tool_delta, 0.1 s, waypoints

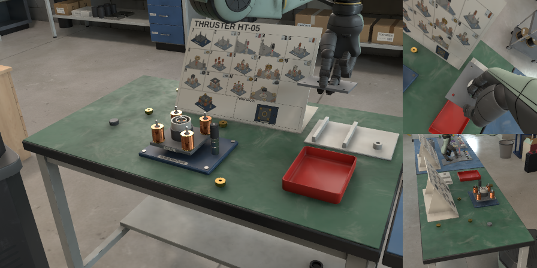R 274 372 917, -34 75 -56, 39 66 65, 11, tips 21 47 145, 31 79 151, 9 76 151, -14 51 67. Base. Camera 565, -2 47 88, 100 5 0

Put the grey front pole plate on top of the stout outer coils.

R500499499499500500489t502512495i498485496m499487493r500500500 B404500500
